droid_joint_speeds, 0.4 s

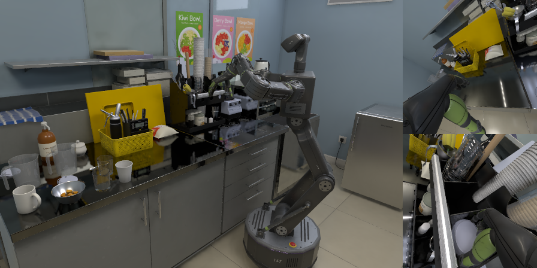R joints 83 49 -66 42 90 -61 -34, 656 -485 267, 9 -8 -99, 94 33 6, 58, tips 15 -3 124, 15 95 125, 6 44 66, -10 42 59, -22 41 54. L joints 108 62 -78 125 80 -91 62, 427 227 390, 0 0 -100, -100 0 0, 96, tips 15 12 123, 21 -106 124, 4 -106 125, -13 -107 122, -28 -104 102. Torso joints 479. Base. Camera 46 1746 707, 29 -90 -33, -95 -32 2

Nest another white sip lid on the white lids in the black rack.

[0.00, 0.01, 0.00, 0.02, 0.00, 0.00, 0.01, 0.32, 0.000, -0.014, 0.000, 0.000, 0.015, 0.000, 0.000, 0.000, 0.013, 0.000, 0.002, 0.003, -0.001, -0.003, 0.009, 0.00, 0.00, 0.00, 0.00, 0.00, 0.00, 0.00, 0.00, 0.000, 0.000, 0.000, 0.000, 0.000, 0.000, 0.000, 0.000, 0.000, 0.000, 0.000, 0.000, 0.000, 0.000, 0.000, 0.000, 0.000, 0.000, 0.000]
